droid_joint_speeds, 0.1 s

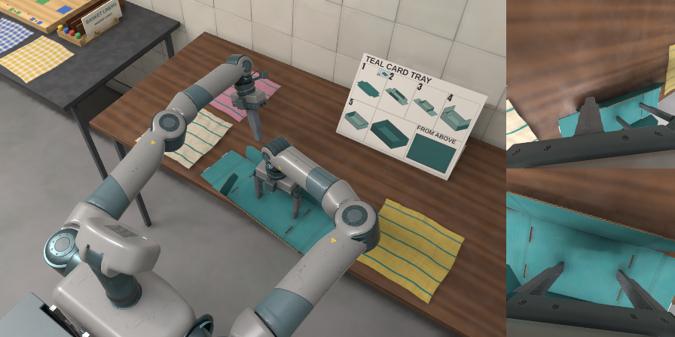R joints 101 15 -102 90 -80 81 -106, 619 -11 15, 1 0 -100, -1 -100 0, 128. L joints 98 11 -111 19 135 -99 3, 789 179 76, -18 -39 -90, -7 -91 41, 0. Torso joints 508. Base. Camera -120 -497 1257, 51 39 -77, 58 -81 -4

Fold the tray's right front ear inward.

[0.00, 0.00, 0.00, 0.00, 0.00, 0.00, 0.00, 0.00, -0.08, 0.09, 0.07, 0.29, -0.06, 0.22, 0.10, 1.00, 0.000, 0.000, 0.000, 0.00]
